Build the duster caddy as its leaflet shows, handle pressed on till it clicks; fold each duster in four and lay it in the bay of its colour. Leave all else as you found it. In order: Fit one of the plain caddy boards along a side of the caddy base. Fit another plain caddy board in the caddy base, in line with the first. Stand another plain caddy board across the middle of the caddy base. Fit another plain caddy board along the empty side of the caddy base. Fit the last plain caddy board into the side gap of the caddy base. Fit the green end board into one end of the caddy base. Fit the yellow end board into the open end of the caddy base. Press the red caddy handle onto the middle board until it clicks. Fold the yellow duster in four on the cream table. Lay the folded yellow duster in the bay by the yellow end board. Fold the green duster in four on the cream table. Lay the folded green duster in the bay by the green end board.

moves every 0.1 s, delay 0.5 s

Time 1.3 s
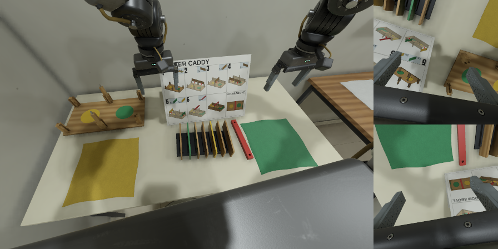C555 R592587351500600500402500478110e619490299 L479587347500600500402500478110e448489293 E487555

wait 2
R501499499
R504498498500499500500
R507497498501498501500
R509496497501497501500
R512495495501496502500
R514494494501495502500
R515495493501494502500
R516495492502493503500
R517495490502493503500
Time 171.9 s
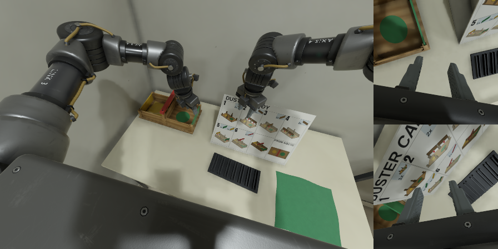C555 R571624352513599506549499413044e597528305 L512631360525596513564494423043e436548347 E515555

R501500500 L500499501
hold
R501500500
hold
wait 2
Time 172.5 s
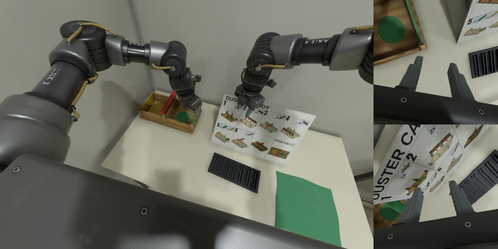C555 R570624352512599506549500413044e596529305 L513631359525596513563495423043e438548347 E515555

B500500497
B500500490
L501500500 B500500480
R502500499 L502500499 B500500469
L503500499 B500500460
R503500499 B500500450
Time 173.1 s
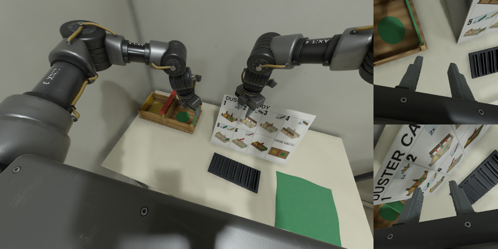C555 R570625352512599506549500413044e597529305 L513631359525596513563495423043e438548347 E515555

L502499499 B500500442
R501500499 B500500436
L501499499500501500500 B500500431
B500500426
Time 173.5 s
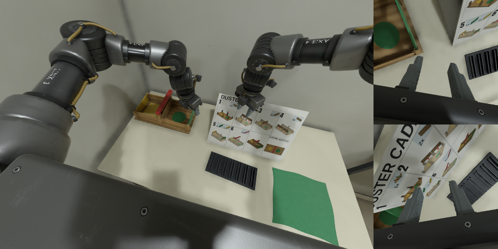C555 R571624352513599506549499413044e599529303 L513631359525596513563494423043e441548348 E515555

R501499499 L501500500 B500500422
B500500421
B500500420
R500500499 B500500421
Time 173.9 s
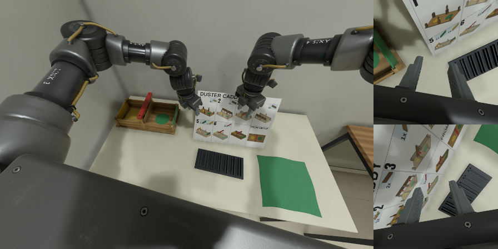C555 R571625352513599506549499413044e600529302 L514631359525596513563494423043e442548348 E515555

B500500424
B500500429
B500500433
B500500440
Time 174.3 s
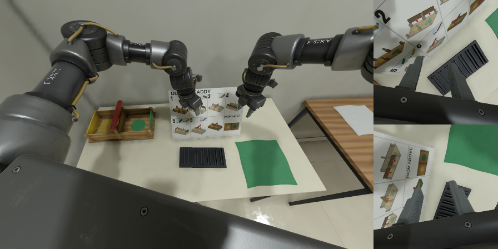C555 R571624352512599506549499413044e597529305 L514631359525596513563494422043e438548347 E515555

R499499500 B500500448
B500500457
R498499500 L498500499 B500500466
R498500500 B500500477
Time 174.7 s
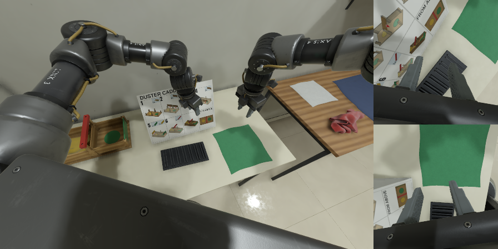C555 R571625352512599506549500413044e597529305 L514631359525596513563494422043e438548347 E515555

L497500500 B500500486
R497500501 L497500501500499500500
hold
hold
